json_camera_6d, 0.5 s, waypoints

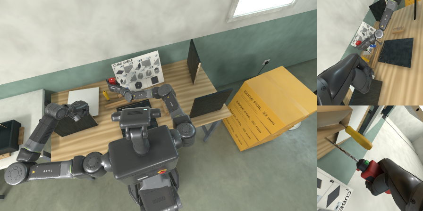R -363 -194 1313, -31 -82 49, -95 27 -15, 0, tips 16 34 121, 21 52 122, 6 43 118, -12 48 120, -27 87 110. L -444 52 1037, 2 51 86, -44 78 -45, 0, tips 21 -44 80, 17 -48 125, 6 -44 74, -10 -40 67, -22 -39 59. Base. Camera 2033, -2 -51 -86
{"right": {"position": [-0.363, -0.194, 1.313], "rotation": [0.014, 0.508, 0.861, -0.951, 0.273, -0.145], "gripper": 0.000, "thumb": [0.016, 0.034, 0.121], "index": [0.021, 0.052, 0.122], "middle": [0.006, 0.043, 0.118], "ring": [-0.012, 0.048, 0.120], "little": [-0.027, 0.087, 0.110]}, "left": {"position": [-0.444, 0.052, 1.037], "rotation": [0.897, 0.371, -0.242, -0.442, 0.775, -0.452], "gripper": 0.000, "thumb": [0.021, -0.044, 0.080], "index": [0.017, -0.048, 0.125], "middle": [0.006, -0.044, 0.074], "ring": [-0.010, -0.040, 0.067], "little": [-0.022, -0.039, 0.059]}, "base": [0.000, 0.000, 0.000]}

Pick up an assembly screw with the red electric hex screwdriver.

{"right": {"position": [-0.347, -0.187, 1.308], "rotation": [0.020, 0.510, 0.860, -0.959, 0.254, -0.128], "gripper": 0.000, "thumb": [0.018, 0.064, 0.108], "index": [0.019, 0.034, 0.115], "middle": [0.005, 0.044, 0.119], "ring": [-0.011, 0.043, 0.117], "little": [-0.026, 0.089, 0.109]}, "left": {"position": [-0.444, 0.052, 1.037], "rotation": [0.897, 0.371, -0.242, -0.442, 0.775, -0.452], "gripper": 0.000, "thumb": [0.021, -0.044, 0.080], "index": [0.018, -0.048, 0.124], "middle": [0.006, -0.044, 0.074], "ring": [-0.009, -0.040, 0.066], "little": [-0.022, -0.039, 0.059]}, "base": [0.000, 0.000, 0.000]}
